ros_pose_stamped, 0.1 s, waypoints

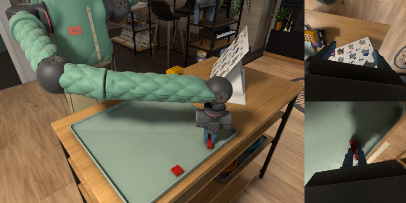R 925 148 25, 0 0 -100, 67 74 0, 15. L 438 600 300, 0 0 -100, 0 100 0, 110. Base. Camera 1260 -322 558, -69 46 -55, 57 82 -3
right_pose: {position: {x: 0.9249, y: 0.1477, z: 0.0247}, orientation: {x: -0.362, y: -0.932, z: 0.001, w: 0.001}}
right_gripper: {position: 0.0146}
left_pose: {position: {x: 0.4380, y: 0.6002, z: 0.3002}, orientation: {x: 0.000, y: -1.000, z: 0.001, w: 0.001}}
left_gripper: {position: 0.1100}
base: {forward: 0.0000, left: 0.0000, turn_left: 0.000}

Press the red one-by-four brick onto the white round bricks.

right_pose: {position: {x: 0.9194, y: 0.1514, z: 0.0408}, orientation: {x: -0.369, y: -0.930, z: 0.000, w: 0.000}}
right_gripper: {position: 0.0000}
base: {forward: 0.0002, left: -0.0001, turn_left: 0.000}
